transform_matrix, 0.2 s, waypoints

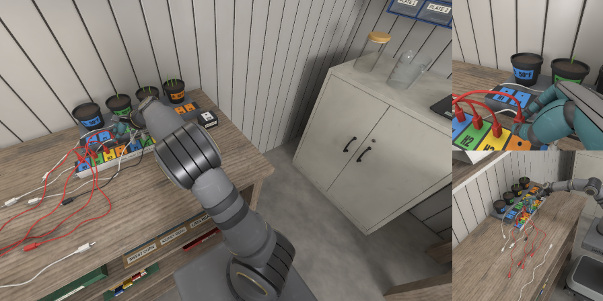R 618 198 87, 0 67 -74, 100 0 0, 2, tips 15 29 104, 14 48 105, 6 38 53. Base. Head -30 49. Camera 7 119 571, 57 -34 -75, -51 -86 0
matrix: 0.001 1.000 0.000 0.618 0.744 -0.001 0.668 0.198 0.668 -0.001 -0.744 0.087; gripper: 0.002; thumb: 0.015 0.029 0.104; index: 0.014 0.048 0.105; middle: 0.006 0.038 0.053
base: 0.000 0.000 0.000
head: -0.532 0.849

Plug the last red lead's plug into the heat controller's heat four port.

matrix: 0.001 1.000 0.000 0.618 0.743 -0.001 0.669 0.198 0.669 -0.001 -0.743 0.084; gripper: 0.000; thumb: 0.017 0.038 0.101; index: 0.014 0.041 0.103
base: 0.000 -0.001 0.000
head: -0.525 0.849
